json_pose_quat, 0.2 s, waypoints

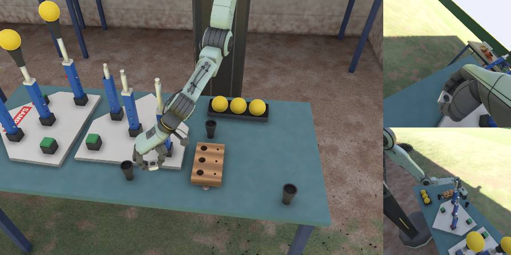R 546 -418 94, -2 0 -100, 2 -100 0, 27, tips 20 32 148, 31 78 150, 7 78 149, -13 50 68. Base. Camera 1287 -387 991, -70 11 -71, 19 98 -3
{"arm": {"position": [0.546, -0.418, 0.094], "rotation": [0.002, -1.000, -0.012, 0.012], "gripper": 0.027, "thumb": [0.020, 0.032, 0.148], "index": [0.031, 0.078, 0.150], "middle": [0.007, 0.078, 0.149], "ring": [-0.013, 0.050, 0.068]}, "base": [0.000, 0.000, 0.000]}

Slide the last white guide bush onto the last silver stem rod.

{"arm": {"position": [0.535, -0.432, 0.149], "rotation": [0.013, -1.000, 0.003, 0.029], "gripper": 0.012, "thumb": [0.025, 0.079, 0.127], "index": [0.027, 0.052, 0.140], "middle": [0.007, 0.054, 0.138], "ring": [-0.013, 0.052, 0.067]}}
